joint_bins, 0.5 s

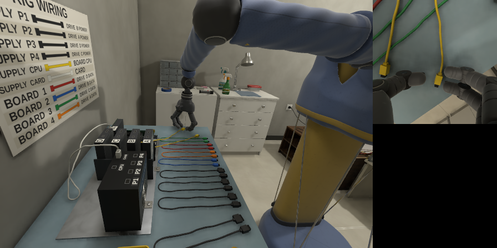R joints 108 78 91 104 74 -3 -141, -240 -833 815, 5 -4 -100, -65 -76 0, 30, tips 0 -27 158, 15 25 160, -15 26 160. Torso joints 684. Base. Camera 622 -898 1231, -91 9 -41, 6 100 7

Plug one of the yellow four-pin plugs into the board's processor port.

131 130 130 123 120 126 162 37 128 131 128 128 125 128 128 125 128 128 128 128 128
